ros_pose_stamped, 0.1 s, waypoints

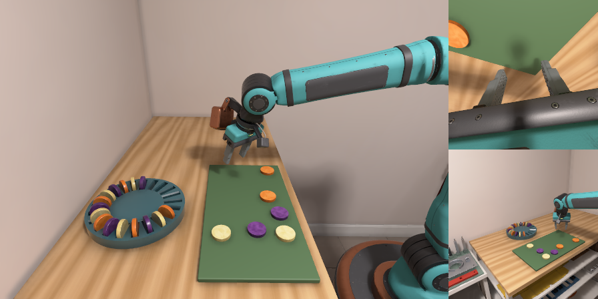R 685 -171 85, 21 -28 -94, 79 61 -1, 58. Base. Camera 757 516 455, -5 -89 -45, -100 5 1
pose: {position: {x: 0.6847, y: -0.1714, z: 0.0854}, orientation: {x: 0.433, y: 0.884, z: -0.081, w: 0.159}}
gripper: {position: 0.0576}
base: {forward: 0.0000, left: 0.0000, turn_left: 0.000}

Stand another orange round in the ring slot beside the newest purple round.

pose: {position: {x: 0.6514, y: -0.1771, z: 0.0812}, orientation: {x: 0.312, y: 0.920, z: -0.078, w: 0.222}}
base: {forward: 0.0000, left: 0.0003, turn_left: 0.000}
